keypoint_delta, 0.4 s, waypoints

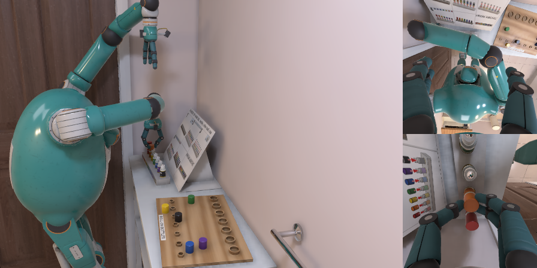R -233 633 1704, -6 100 -2, -94 -6 -34, 16, tips 0 -17 144, 12 16 146, -12 16 146. L -203 195 1501, 0 100 0, 33 0 -94, 126, tips 0 75 145, 12 -74 147, -12 -74 147. Base. Camera 723, 1 32 95, 100 -3 0

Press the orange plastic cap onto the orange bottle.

R500502500488499496512501504t500499500i500501500m500501500 L502500500499500500498500500 B499500500
